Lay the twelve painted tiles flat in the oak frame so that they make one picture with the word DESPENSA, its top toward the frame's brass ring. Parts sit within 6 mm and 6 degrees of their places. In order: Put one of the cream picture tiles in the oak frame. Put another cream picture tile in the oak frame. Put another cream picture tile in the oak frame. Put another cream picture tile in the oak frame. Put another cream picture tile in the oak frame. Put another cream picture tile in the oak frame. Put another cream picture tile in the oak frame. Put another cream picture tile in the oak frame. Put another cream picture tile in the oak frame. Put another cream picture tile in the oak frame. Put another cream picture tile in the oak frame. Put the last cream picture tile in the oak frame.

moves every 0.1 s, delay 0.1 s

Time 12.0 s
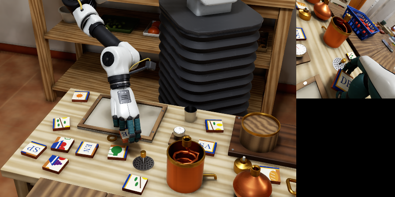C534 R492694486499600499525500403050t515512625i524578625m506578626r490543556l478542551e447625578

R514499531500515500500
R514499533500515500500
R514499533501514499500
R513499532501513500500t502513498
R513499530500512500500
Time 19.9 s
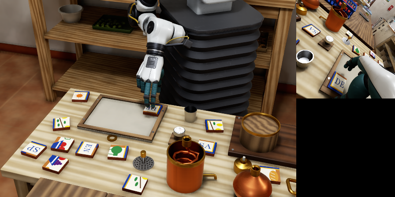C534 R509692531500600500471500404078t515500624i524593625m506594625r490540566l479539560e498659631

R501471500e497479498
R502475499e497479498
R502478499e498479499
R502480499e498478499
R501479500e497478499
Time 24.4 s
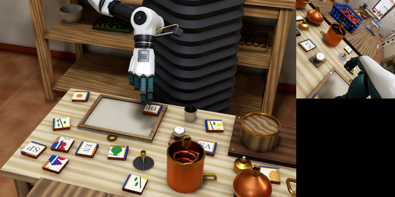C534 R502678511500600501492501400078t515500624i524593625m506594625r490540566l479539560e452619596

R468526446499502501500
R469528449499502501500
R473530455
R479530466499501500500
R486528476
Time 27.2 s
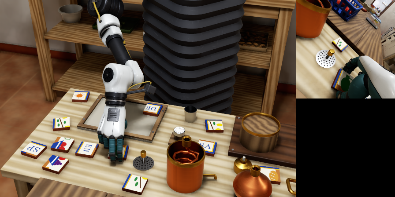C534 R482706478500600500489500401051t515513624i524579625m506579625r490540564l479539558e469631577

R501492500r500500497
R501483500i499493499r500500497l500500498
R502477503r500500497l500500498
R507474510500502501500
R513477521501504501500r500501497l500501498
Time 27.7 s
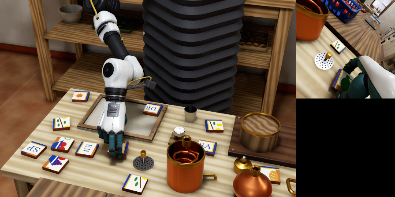C534 R483700478500600500489500401050t515513624i524578626m506579625r490540560l479539554e465628578

R523484536501506500500
R531492549500507500500
R535500556500508500500r500501499l500501499
R534503555500508500500
R528508544500507500500
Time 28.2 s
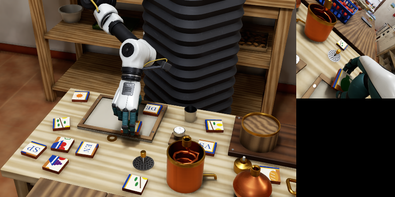C534 R494694497499600500478500402050t515513624i524578626m506578625r490541557l479541552e463630592

R521512532501505500500r499501499l500501499
R512511517
R505507506501501500500
R501502500
hold
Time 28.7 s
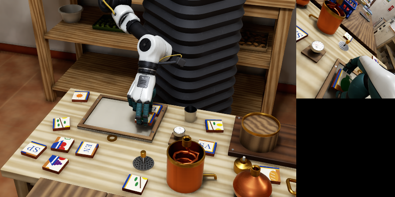C534 R502699512499600500471500404050t515513624i524578626m506578625r490542556l478542551e474636606

hold
hold
R502499500
R502501500500500499500
R501503500
R501504500
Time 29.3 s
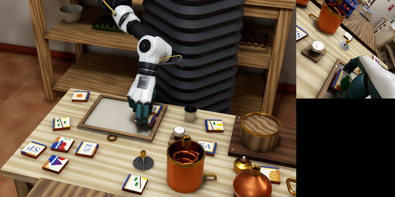C534 R502700511500600500471500404050t515513624i524578626m506578625r490542556l478542551e474636606

R501505500
R501505500
R502504500
R503503499
R503503499
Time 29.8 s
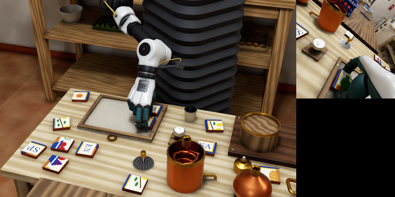C534 R503703511501600500471500404050t515513624i524578626m506578625r490542556l478542551e476637606

R502502499
hold
R502499500
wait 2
R501499499t501510499i500495499m500495499r500501500
R501500498t500504500i500498500m500498500
Rt500499500i500501500m500501500r500499500
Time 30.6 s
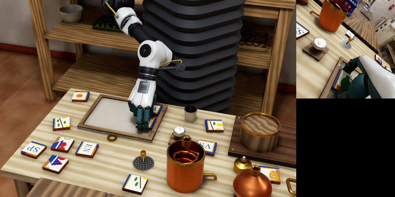C534 R503704511500600500471500404050t515513624i523578625m506578625r490542556l478542551e477638606

R501499498501500500500t500497500i500503500m500504500r500499500
R500497497505500499500t500496500i500506500m500506500
R500495497509500498500t500496500i500508500m500508500r500498502l500499501
R500494497511500497500i500505500r500499506l501498505
R500494499510500497500t501500500m500502500r500499505l500498504
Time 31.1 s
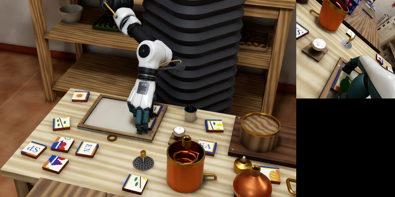C534 R503703511502600506471507405061t515508625i524584626m506584625r490541556l478542551e475637603

R501495501506500498500t500501500l501498506
R503497505r500500502
R504499510501500500500r500500502l501499504
R505499513r500500502
R505499514r500500502
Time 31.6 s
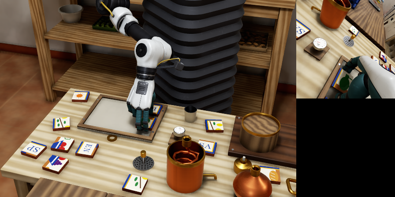C534 R503702512505599516471516406063t515508624i524586625m506586625r490540563l479539558e473636600

R505499514r500500502
R504499510r500500502
R504499506
R503499503
hold
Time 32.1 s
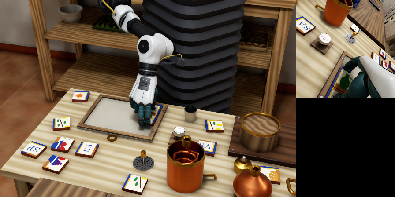C534 R505702518505599516471517406063t515508624i524586625m506586625r490540566l479539560e474636605

Ri500499500
hold
Ri500498500m500498500
R501498500t500493500i500507500m500507500
R501496499i500509500m500509500
R500491498
R500485497t500497500i500502500m500502500
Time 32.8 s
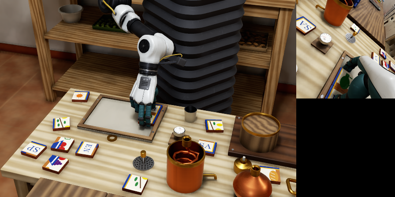C534 R505701518505599516471517406074t515503625i524592626m506592625r490540566l479539560e474636605

R495483496i500499500m500499500
R488484494499500500500
R476489489498501501500
R462494484498502501500
R451497480498502501500
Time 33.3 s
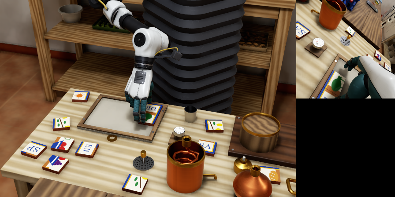C534 R500695516505599515471515406079t515500625i524594626m506594625r490540566l479539560e464630601

R445498478497502501500
R442499476497502501500
R440499475497503501500
R437498473496503502500
R436497473496503502500
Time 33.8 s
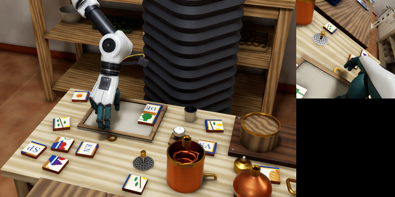C534 R472695504504599510467511406079t515500625i524594626m506594625r490540566l479539560e443605584

R435498473496502502500
R437498474496502502500
R440498476497503502500
R444498477497503502500
R451501480497502502500
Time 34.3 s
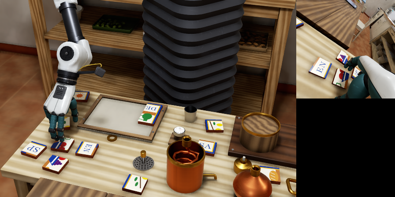C534 R443695492502600504463505407079t515500625i524594626m506594625r490540566l479539560e440595575

R459506484497502502500
R470510488
R479513492499501501500
R488512495
R496508499
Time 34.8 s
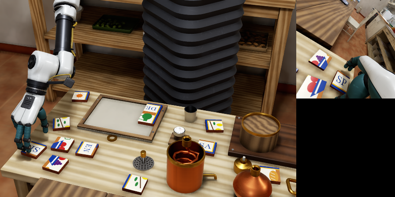C534 R419698482501600501460501408079t515500625i524594626m506594625r490540566l479539560e448608571

R501503500
hold
R502498501
hold
hold
hold
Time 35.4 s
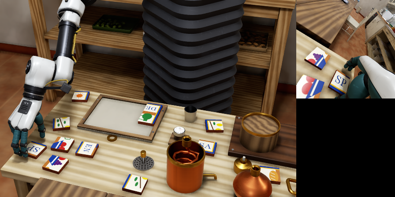C534 R418701481500600500460500408079t515500625i524594626m506594625r490540566l479539560e451611569

hold
hold
R503496502
hold
R502496502
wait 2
R502500501t500504500i500496500m500495500
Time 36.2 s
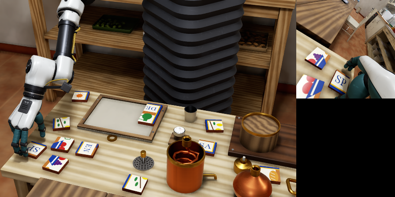C534 R418701481500600500460500408079t515500625i524594626m506594625r490540566l479539560e451611570

R502504501499500500500
R503507501t500504500i500496500m500495500
R503507501t500504500i500496500m500495500
R503506501t500504500i500496500m500495500
R502504501t500504500i500495500m500495500
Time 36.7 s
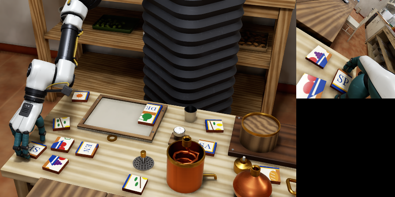C534 R418704481500600500460500408067t515505625i524588625m506587625r490540566l479539560e454614569

R503501501t500504500i500495500m500495500
Rt500504500i500495500m500495500
Rt500504500i500495500m500495500
Rt500504500i500495500m500495500
Rt500504500i500495500m500495500
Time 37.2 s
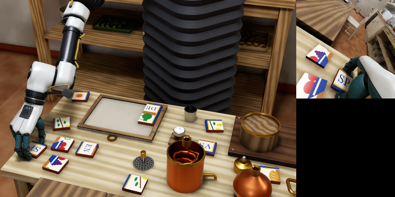C534 R418706481500600499460500408054t515511625i524580625m506580626r490540566l479539560e456616568

Rt500499500i500495500m500499500
Rt500502500i500499500m500499500
R502497501t501508500i500498500m500497499r500500499l500501499
R502495501t501513499i500497500m500495499r500500497l501500497
R502491501i499496499
R502484501t500513499i499493499m500493499r500500497l501500497
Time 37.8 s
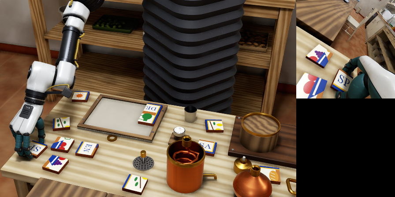C534 R418705481500600500460500408051t515512625i524578626m506578626r490540564l479539558e455615568

R503478502m500492498r500500497l501500497
R506475503
R512476504r500500497l500500498
R520482507
R528488510500499500500r500501497l500501498
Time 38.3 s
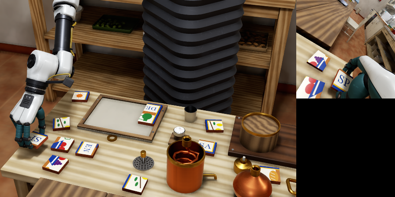C534 R421696482500600499460499408050t515512625i523578625m506577625r490540560l479539554e447606572

R535493515
R540495517500499500500
R545497522501499499500r500501499l500501499
R548498526501498499500
R550498530500498499500
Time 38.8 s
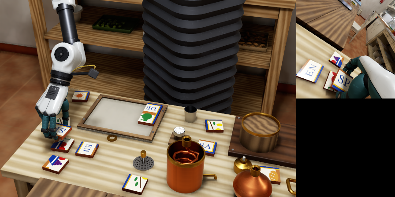C534 R439694490500600500462500408050t515512625i523577625m506577625r490541557l479540552e440596576

R552498534500498500500i500494499r499501499l500501499
R553498536500498500500
R554499538501497500500
R553499539501497499500
R550499537500497499500
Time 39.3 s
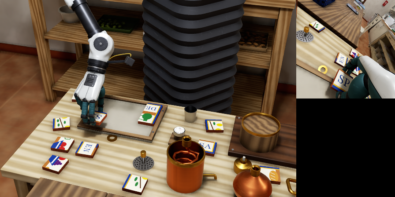C534 R462694506499600499465499406050t515512625i524577625m507577625r490542556l478542551e439596585

R548499535500497500500
R545500533
R540502529501498500500
R536506525501498500500
R528509518500498500500
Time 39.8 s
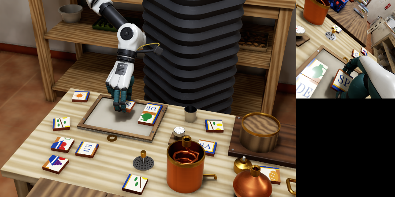C534 R487695525500600500469499405050t515512625i524577625m507577625r490542556l478542551e450616609

R520511513500498499500
R510509507
R504505502
R501501500
hold
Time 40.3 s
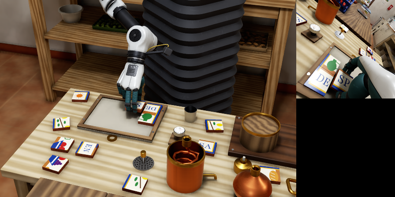C534 R493699529500600500471500404050t515512625i524577625m507577625r490542556l478542551e462625619

hold
hold
Rt502513499m499494499r500501499
R501500499
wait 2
R501499500
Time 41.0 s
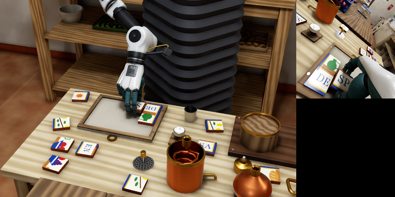C534 R493699529500600500471500404050t516512625i524577625m506577625r490543556l478542551e462625619

hold
Rt500513499m500494499
hold
R501499499500499501500
R500500499500498501500
R500500499500498500500
R500501500501498500500
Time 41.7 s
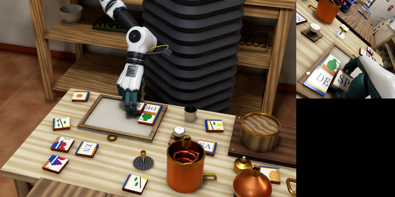C534 R493700529500600500472500404050t516512625i524577625m506577626r490543556l478542551e462625619

R500502499
R501504499
R502504499
R503504500
R503504499
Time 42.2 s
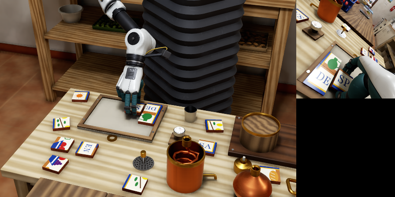C534 R493702529500600501474501403050t516512625i524577625m506577626r490543556l478542551e462625618

R504503499t499513498
R503502499
R502501500
hold
R501500500
